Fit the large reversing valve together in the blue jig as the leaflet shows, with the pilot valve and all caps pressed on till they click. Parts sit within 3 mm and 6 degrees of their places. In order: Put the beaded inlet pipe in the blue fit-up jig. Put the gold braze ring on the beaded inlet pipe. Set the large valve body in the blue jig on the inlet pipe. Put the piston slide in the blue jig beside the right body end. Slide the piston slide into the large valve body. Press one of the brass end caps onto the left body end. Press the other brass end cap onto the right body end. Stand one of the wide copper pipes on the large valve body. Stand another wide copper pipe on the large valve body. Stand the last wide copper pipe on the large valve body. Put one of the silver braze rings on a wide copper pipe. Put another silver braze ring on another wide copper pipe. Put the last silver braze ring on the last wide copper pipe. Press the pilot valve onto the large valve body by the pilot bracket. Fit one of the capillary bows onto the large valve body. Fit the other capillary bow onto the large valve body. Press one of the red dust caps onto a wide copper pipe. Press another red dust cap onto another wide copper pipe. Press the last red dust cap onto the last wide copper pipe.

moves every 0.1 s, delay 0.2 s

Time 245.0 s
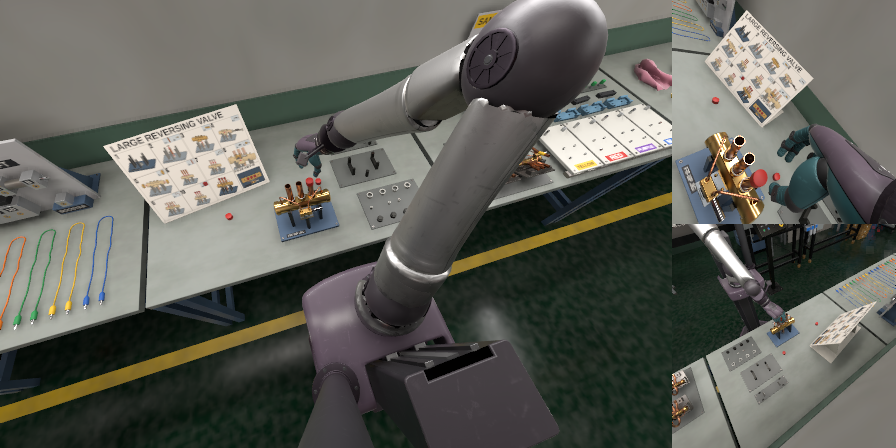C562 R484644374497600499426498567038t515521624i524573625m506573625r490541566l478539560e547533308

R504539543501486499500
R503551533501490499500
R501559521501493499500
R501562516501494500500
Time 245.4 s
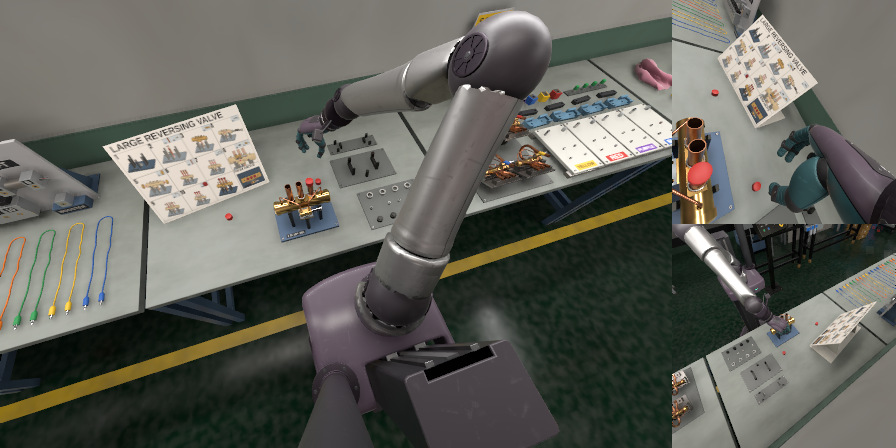C562 R485650393499600499413500549038t515521624i524573625m506573625r490541566l478539560e551544326

R501563512501495500500
R501563512501496500500
R501561510501496500500
R500557509501497500500
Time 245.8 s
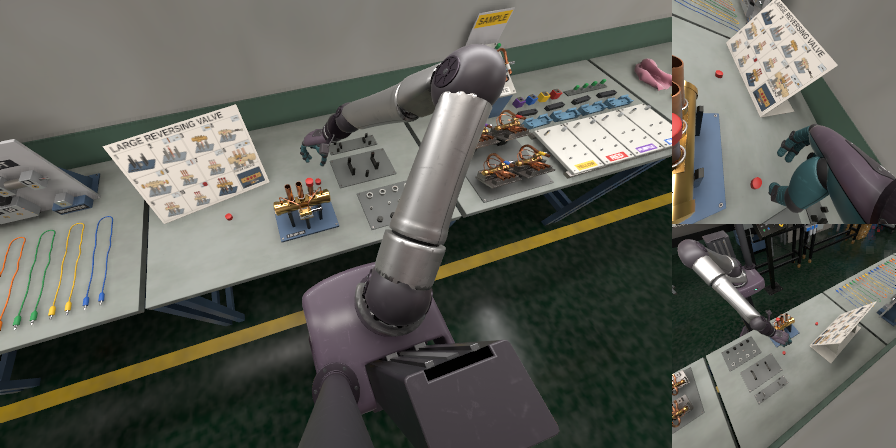C562 R485671400499600499409500542038t515521624i524573625m506573625r490541566l478539560e554560341

R501546505
R500533503
R501518500
R500508499
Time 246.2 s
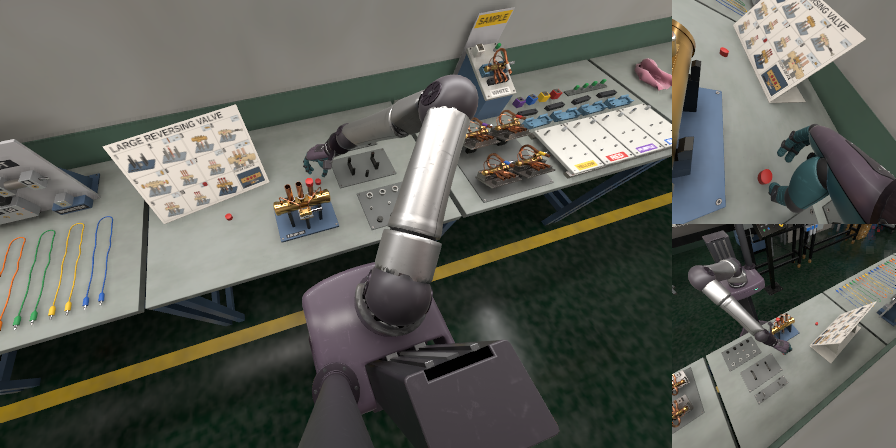C562 R486692404499600499408500538038t515521624i524573625m506573625r490541566l478539560e555579351

hold
hold
hold
hold
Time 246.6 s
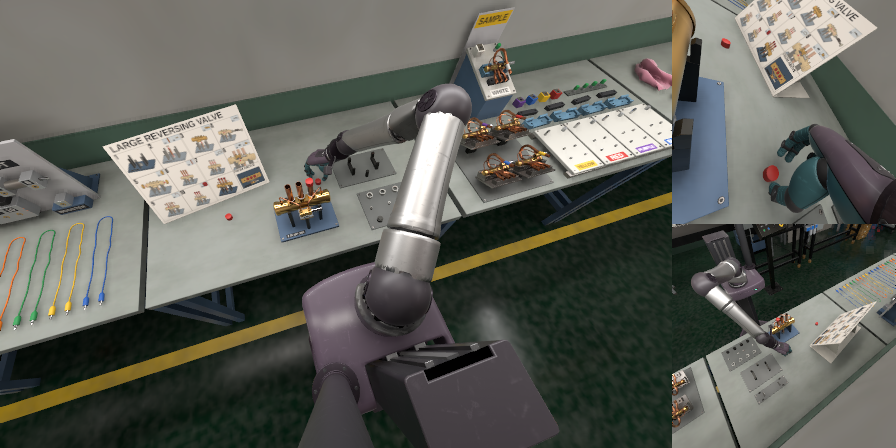C562 R486696404499600500408500538038t515521624i524573625m506573625r490541566l478539560e556581352

R500507499
R501515499
R501520499
R501519499
R500512499
R500506499
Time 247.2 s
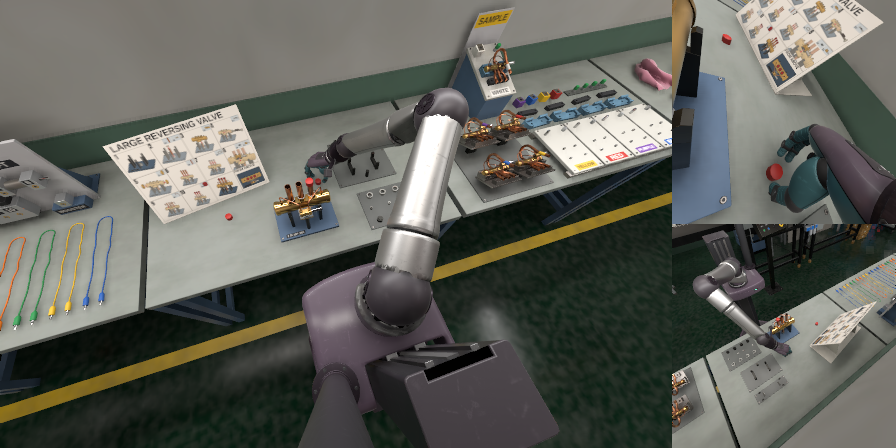C562 R486700404499600500408500538038t515521624i524573625m506573625r490541566l478539560e556584353

R500501499
hold
hold
Rt500505500i500495500m500495500
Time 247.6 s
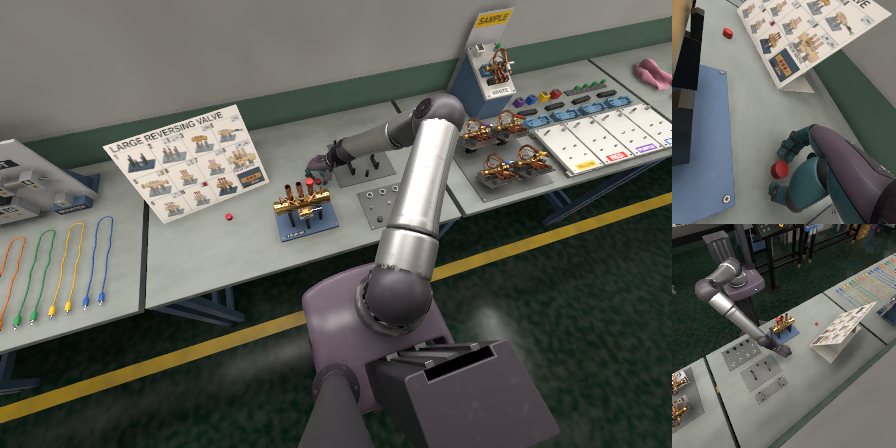C562 R486703404499600500408500538038t515521624i524573625m506573625r490541566l478539560e556587354

hold
Ri500495500m500495500
Rt500504500i500495500m500495500
Rt500503500i500495500m500495500
Rt500503500i500495500m500495500
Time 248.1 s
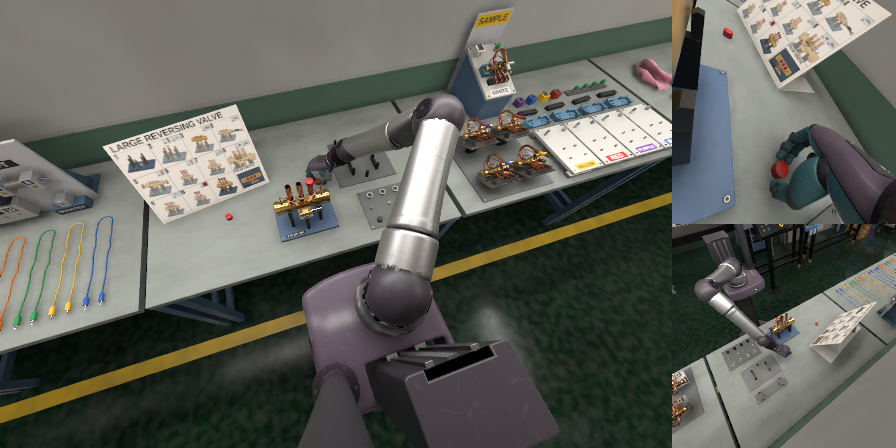C562 R486703404499600500408500538029t515525624i524569625m506568625r490541566l478539560e556587354

Rt500504500i500495500m500495500
Ri500495500m500495500
Rt500499500i500494500m500499500
Rt500506498i499497499m500497498
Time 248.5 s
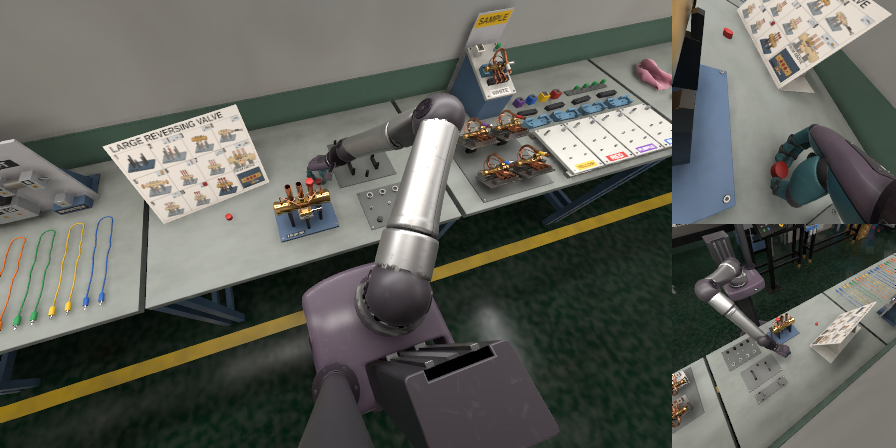C562 R486703404499600500408500538020t515528624i524563626m506563626r490541566l478539560e556587354

Rt502520494i498492497m500491496r500500497l501501498
Rt503531489i497488495m499487494
Rt502524492i498490496m500490495r500500497l501501497
Ri498488496m500489495r500500497l501500497
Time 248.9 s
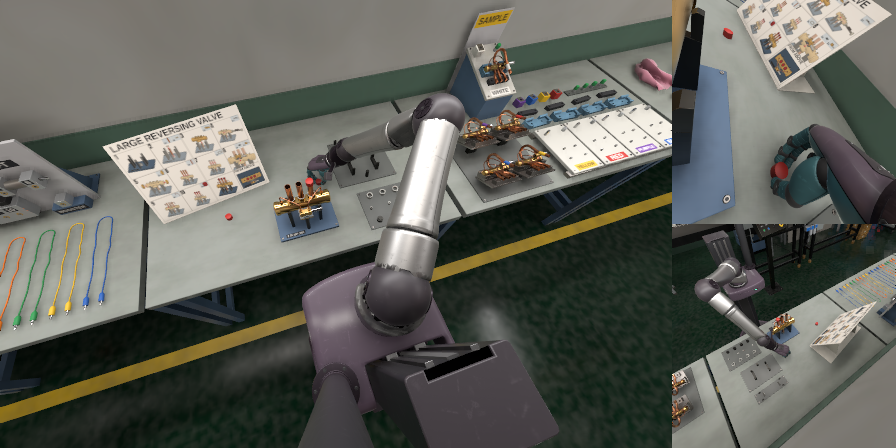C562 R486703404499600500408500538017t515529624i524561626m506561625r490541566l478539559e556587354

Rr500500497
Rm499488495r500500497l500500498
Rt502524491i498487495r500500497l500500498
hold
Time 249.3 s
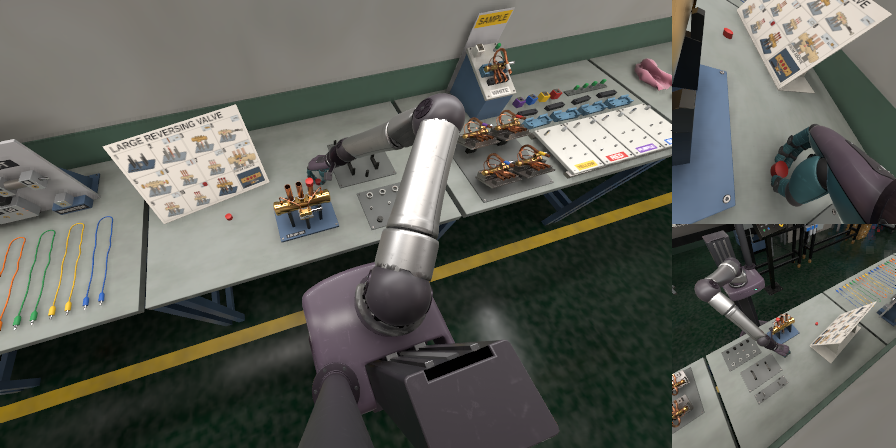C562 R486703404499600500408500538016t516530624i524561626m507561625r490541562l479540556e556587354

R500494499t502525491r500501497l500501498
R500485499m500487494l500501498
R500470497t502525490r500501498
R499456493500501500500r500501498l500501498
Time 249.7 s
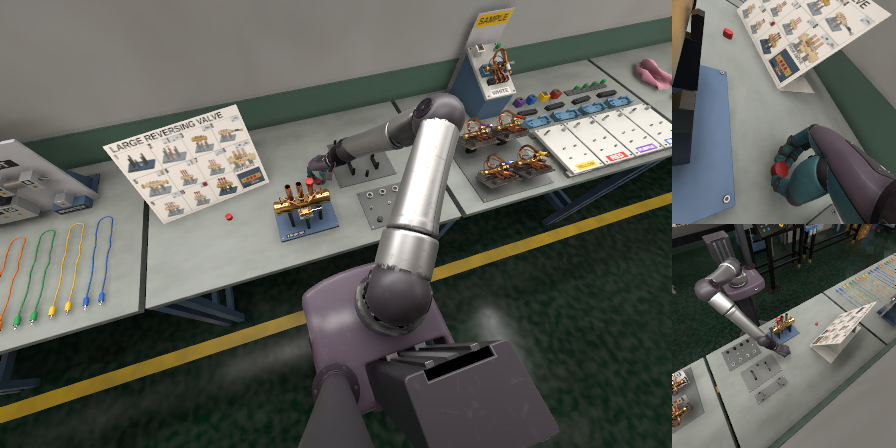C562 R486702404499600500408500538015t516531624i524561625m506560625r490541558l479540553e556587354

R498445491500502500500
R498438489500503500500t502526490i497486495r500501499
R498436488500504500500t502528489m499486494r499501499
R498434488500504500500t502530488i497484494m499485493
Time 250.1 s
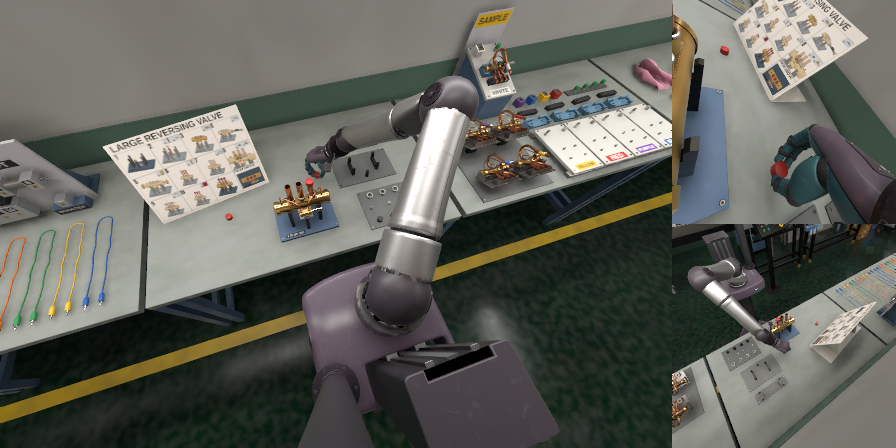C562 R485687402499600500408500540015t516531624i524561625m507560625r490542556l478542551e556576350

R497435487500503500500t503532486i497483493m499484492
R497434488499503500500
R497436485499504500500e485455459
R496436482499506500500
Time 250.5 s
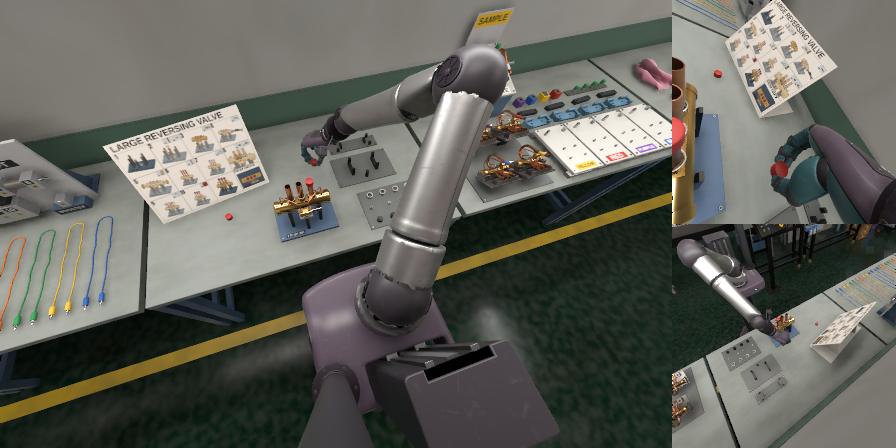C562 R484665398499600500410499544015t516531624i524561625m507560625r489543556l478542551e554558339

R493444472500508500500
R490454461500511500500
R488470449500515500500
R486485441499517500500
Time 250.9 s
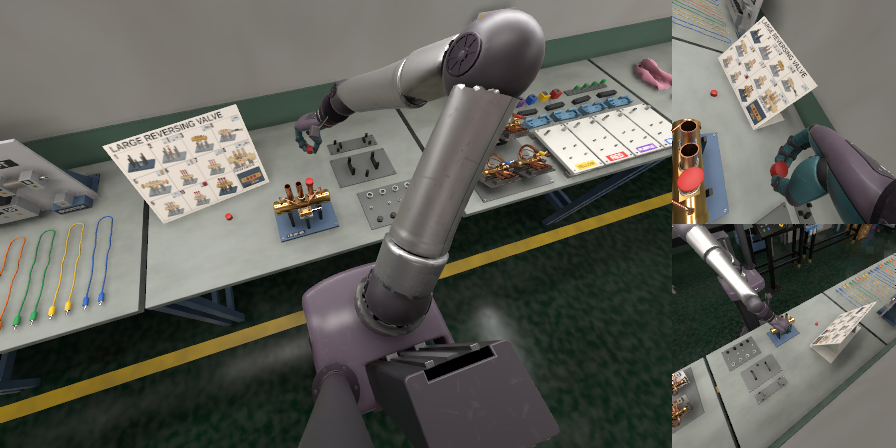C562 R483644392499600500414499550015t516531624i523561625m508560625r489543556l478542551e549542323

R485499439499518500500
R486510443500517500500
R490516455500514500500
R495520472
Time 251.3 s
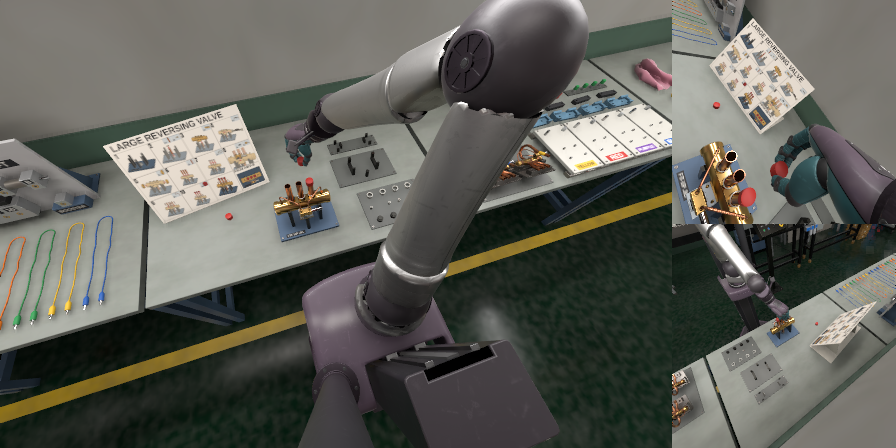C562 R477640370499600500427500568015t516531624i523561625m508560625r489543556l478542551e538529301

R499518488
hold
R501505500
hold
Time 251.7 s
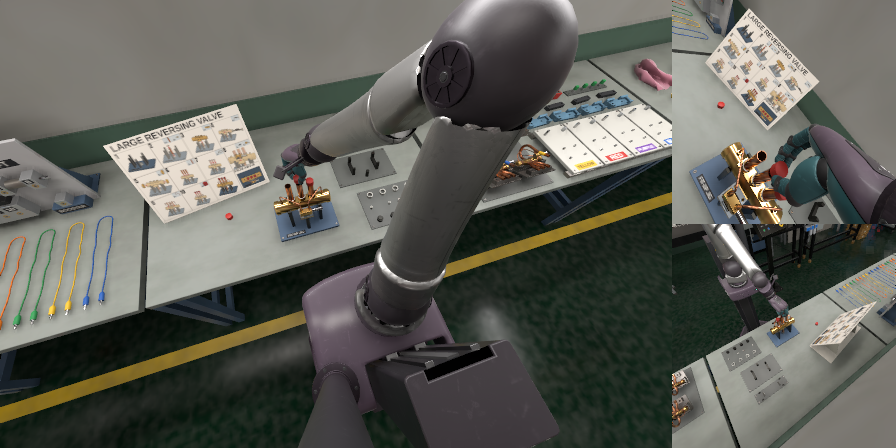C562 R476646363499600500432500574015t516531624i523561625m508560625r489543556l478542551e535528299

hold
R501499499
R501501499501500501500
R501504499503500501500
R502506499503501501500
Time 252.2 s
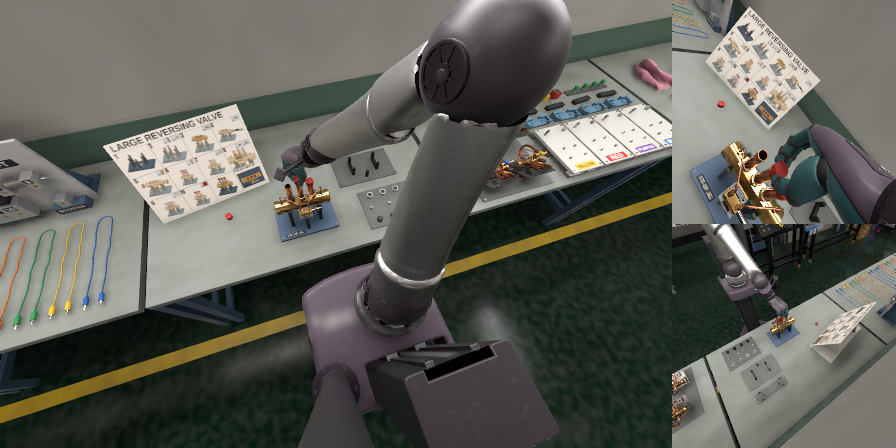C562 R476646363499600500432500573015t516531624i523561625m508560625r489543556l478542551e534529300

R501506499503500501500
R501506499
R501507499
R501508499
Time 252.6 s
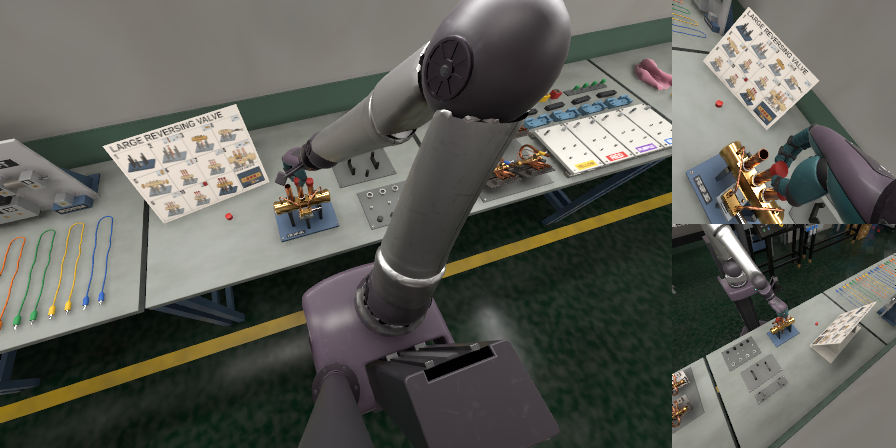C562 R476648363498600503432497574015t516531624i523561625m508560625r489543556l478542551e536529302

R501509499
R501510499
R501509499
R501508500
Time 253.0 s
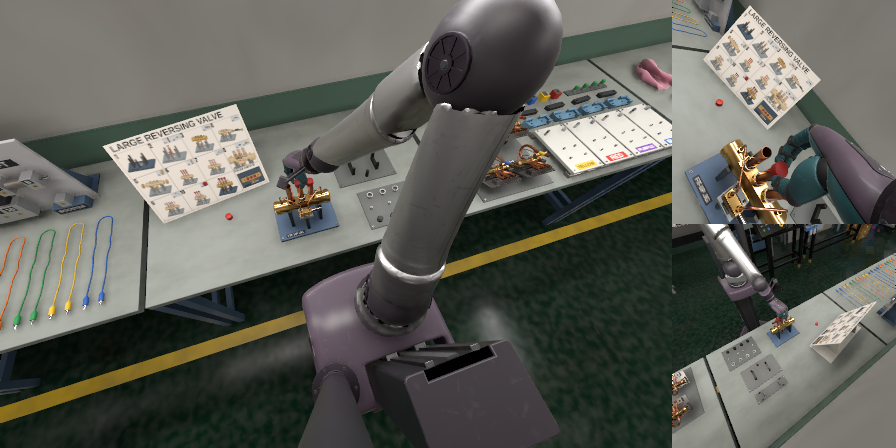C562 R476651363498600503432496573015t516531624i523561625m508560625r489543556l478542551e536531305

R501510499i498484494
R501511499
hold
R501506498
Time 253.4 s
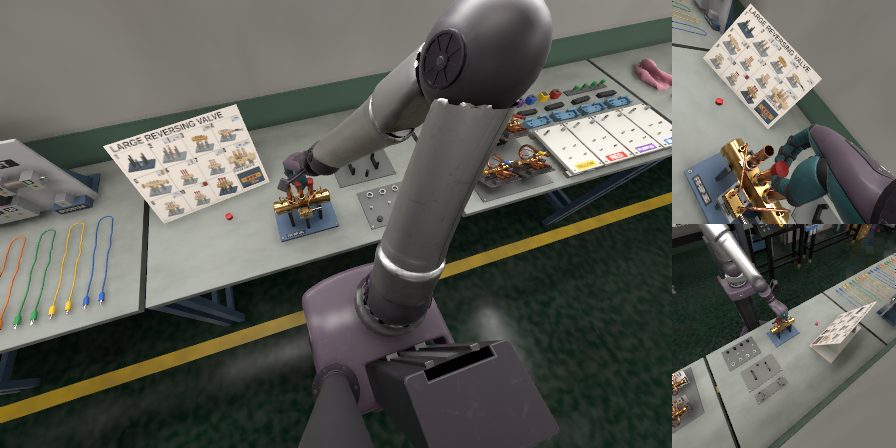C562 R475653364498600504432495573015t516531624i524560625m508560625r489543556l478542551e536532308

R501502498
R501499498
hold
hold
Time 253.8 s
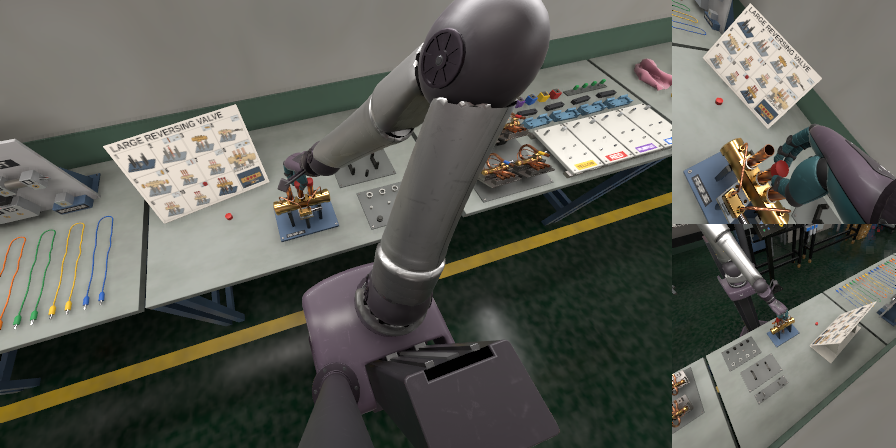C562 R475653364498600504432496573015t516531624i525560625m508560625r489543556l478542551e536532308

hold
Rt502525491i497488496m498488495
Rt501509498i499496499m499496499
Rt500499500i500501500m500501500
Rt500497500i500503500m501503500
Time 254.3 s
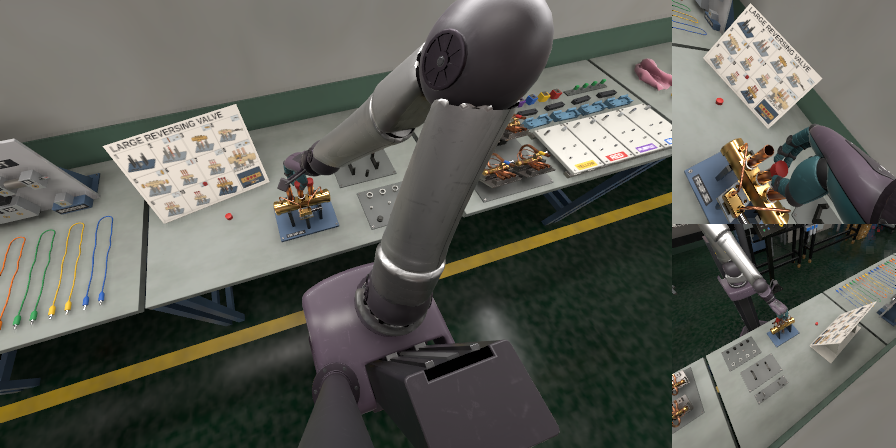C562 R476652364498600504432496573015t516531624i525560625m508560625r489543556l478542551e536531307

Rt500496500i500505500m501505500
Rt500491500i500511500m500511500r500500503l500499504
Rt500493500i499509500m499509500r500499503l500499503
Rt500497500i499505500m499505500r500498507l501498506
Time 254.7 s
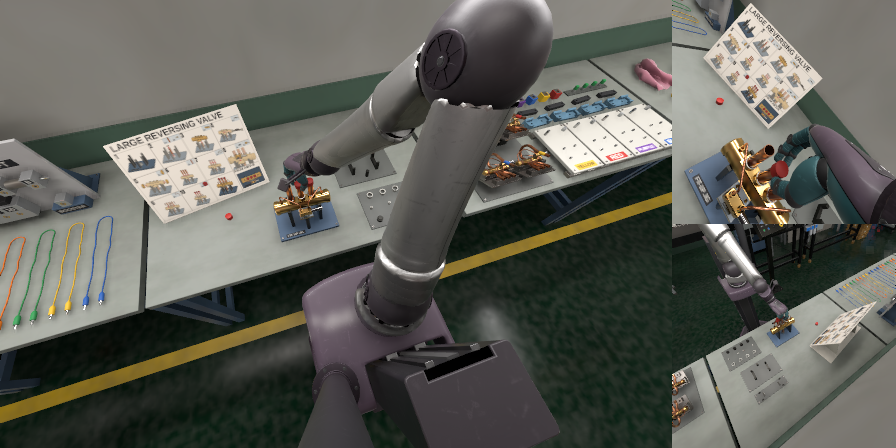C562 R476653363498600503432496573021t516527624i525563625m508564625r489543556l478542551e536532308

Rr500499503l501499503
Rm499499500l500500503
Rr500500502l500500502
Rt499500500
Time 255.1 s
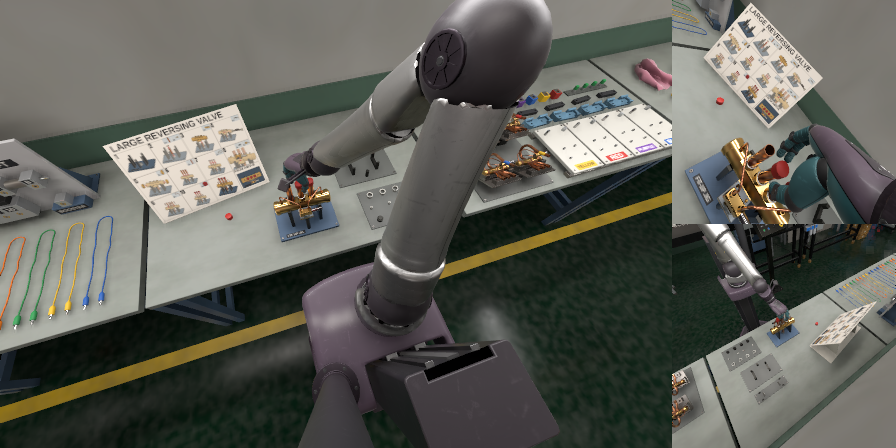C562 R476653363498600503432496573035t516522624i524571626m507572625r490541562l478540556e536532308

hold
Rr500500502l501500501
Ri499500500r500500502l501500501
hold
R501498499t500498500i500502500m500502500r500500501
R501490499i500502500r500499501
R499481499500501500500
R490479499500502500500
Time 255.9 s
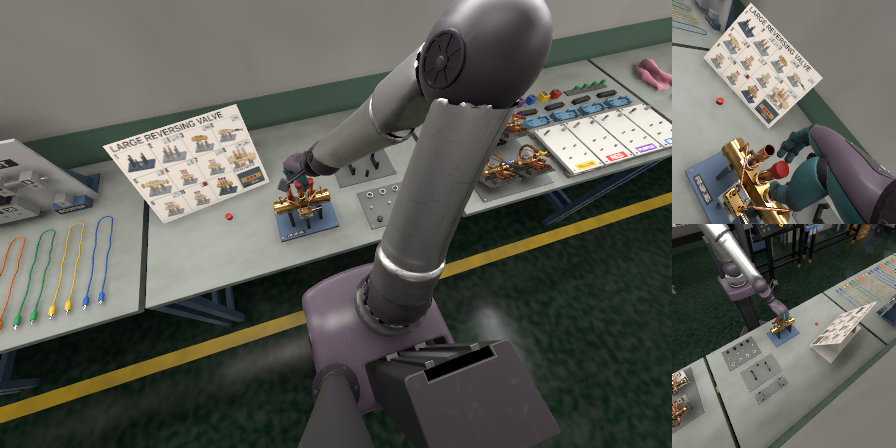C562 R476653363498600503432496573035t515522624i524572626m506571625r490541565l479539559e536532308

R478482499500503500500
R469486499499503500500
R465490499499503500500
R465492499500503500500
